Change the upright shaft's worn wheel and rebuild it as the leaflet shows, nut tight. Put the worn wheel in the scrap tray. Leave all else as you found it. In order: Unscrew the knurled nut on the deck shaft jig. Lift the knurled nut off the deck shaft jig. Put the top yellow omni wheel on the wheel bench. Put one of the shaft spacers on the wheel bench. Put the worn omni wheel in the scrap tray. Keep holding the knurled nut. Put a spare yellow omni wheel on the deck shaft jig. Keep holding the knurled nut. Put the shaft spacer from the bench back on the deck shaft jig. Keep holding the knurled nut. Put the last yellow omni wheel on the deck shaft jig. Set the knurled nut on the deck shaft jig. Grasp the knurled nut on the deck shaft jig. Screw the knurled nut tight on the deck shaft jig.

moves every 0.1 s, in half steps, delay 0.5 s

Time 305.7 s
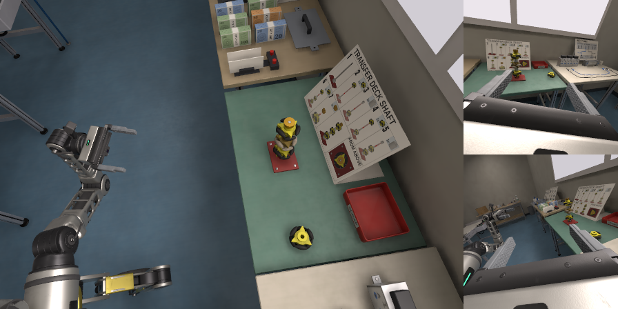C562 R464658216506507600600506493110e439715127 L413665340599507486485512402110e349732338

hold
R500496500 L500496500
R500488500e500488500 L500488500e500488500
R500476500e500476500 L500476500e500476498
R500464500e498464500 L500466500e500466498
R500456500e502456500 L500456500e500456502
R500446500e506450503 L500446500e499448508
R500452500e504454502 L500450500e499452506
R500458500e500458500 L500458500e500458500
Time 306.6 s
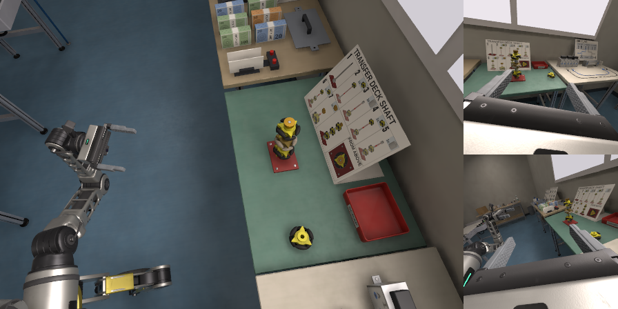C562 R464656216506507600600506493110e439713127 L413663340599507485485512402110e349731339

R500460500e498460500 L500460500e500460498
R500458500e498458500 L500458500e500458498
R500454500e500454500 L500456500e500456500
R500458500e500456500 L500458500e500458500
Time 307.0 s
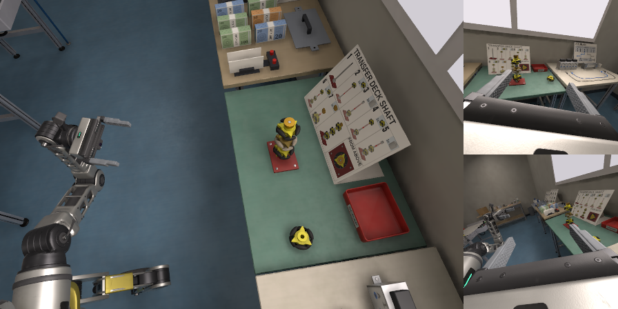C562 R464646216506507600600505493110e440704128 L413653340599507486485512402110e349722339

R500460500e500460500 L500458500e500460500
R500460500e500460500 L500458500e500460500
R500458500e500458500 L500460500e500460500
R500460500e500460500 L500462500e500462498
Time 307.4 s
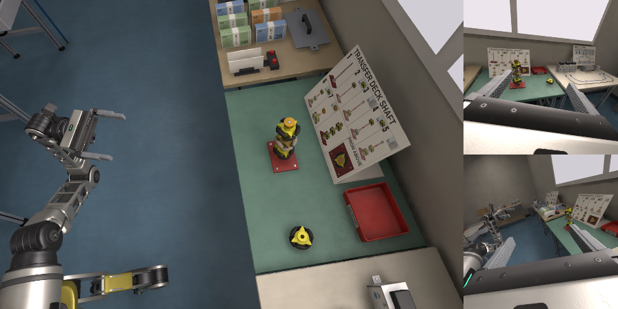C562 R464637216506507600600505493110e440695128 L413644340599507485485512402110e349712339

R500460500e498460500 L500460500e500460498
R500458500e500456500 L500456500e500456500
R500458500e500456500 L500458500e500458500
R500462500e498460498 L500462500e500462498
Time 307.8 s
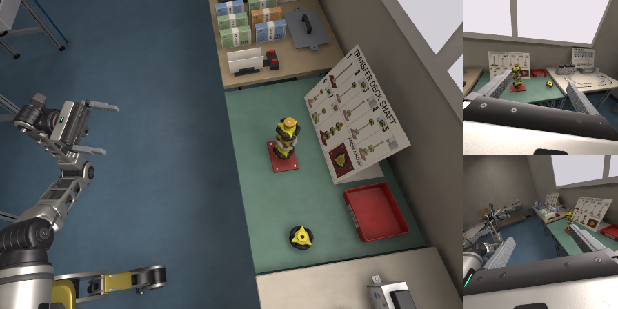C562 R464628216506507600600506493110e440686128 L413635340599507485485512402110e349703339

R500470500e494466497 L500470500e501470492
R500482500e494478497 L500482500e501482492
Re498492500
L500498500
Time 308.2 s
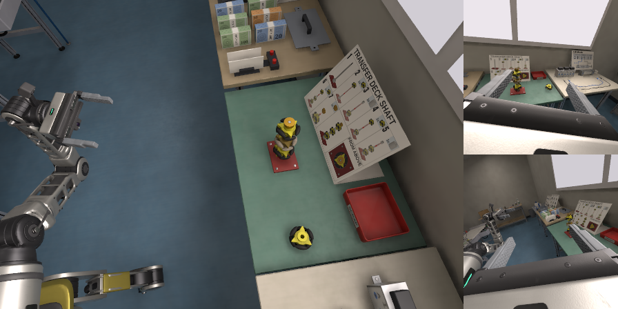C562 R464619216506507600600505493110e440677128 L413626340599507486485512402110e349694339

R500498500
hold
hold
B501500501
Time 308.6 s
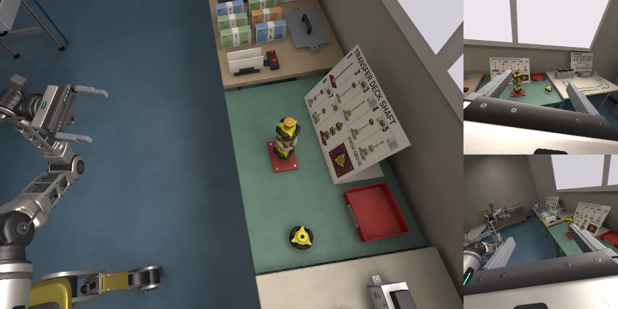C562 R464614216506507600600506493110e439670127 L413621340599507485485512402110e349688338

B507500504
B518500509
B530500515
B541501521
B549501526
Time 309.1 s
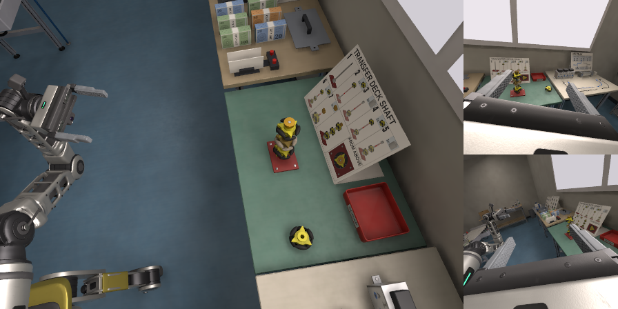C562 R464614216506507600600506493110e439670127 L413621340599507485485512402110e349688338

B556502530
R502500502 B562502533
L500502502 B566502535
B567502535
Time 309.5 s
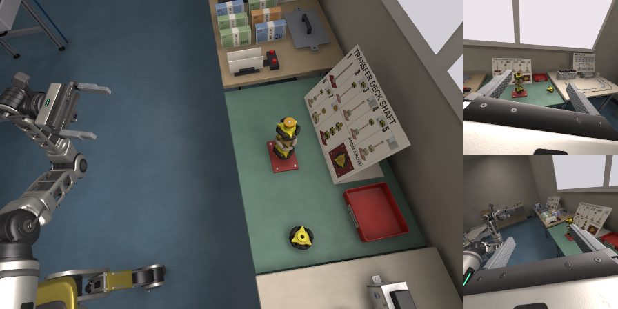C562 R471613220504507600600505496110e448670131 L416620343599507488487512401110e353688340

L500500500 B566502535
B564502534
B559502532
B553502528
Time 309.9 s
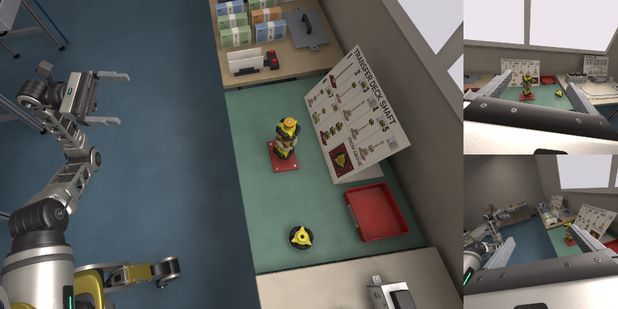C562 R493614236495507600600505505110e478670146 L428620354600507497496512401110e365688345

B545501524
B536501519
B525500513
L498498498 B514500507
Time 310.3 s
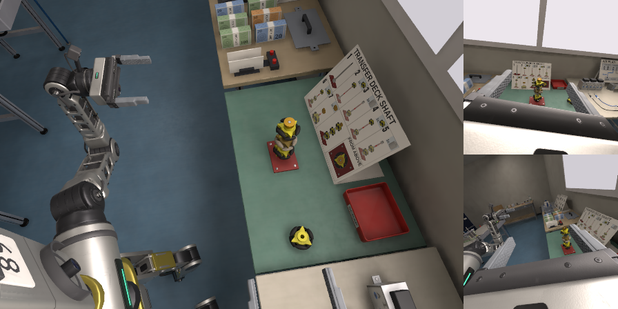C562 R518614258485507599599506515110e513670167 L441621369600507507506512401110e379688353

L498498498
hold
R498500498
hold
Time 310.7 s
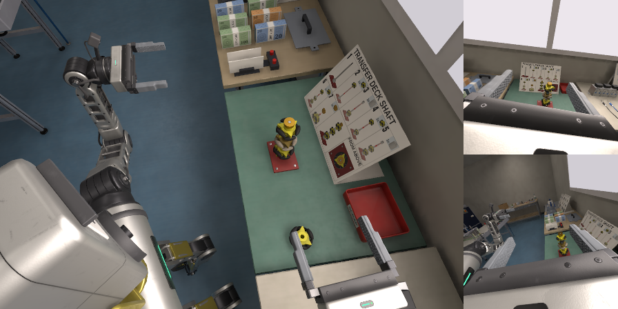C562 R535614276477507597597506522110e536670184 L450621380599507514514512402110e389688360

hold
hold
hold
hold
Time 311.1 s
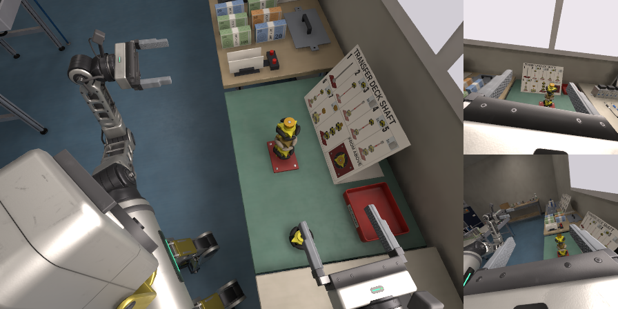C562 R537614279476507597597506524110e540670187 L451621382599507516515512402110e390688361

L502502502
L506504505498502500500
L509506507494504499500e510502503
L515508507492506499500e516502505
L519510510490508501500e520502506
L525512512488510501500e522502506
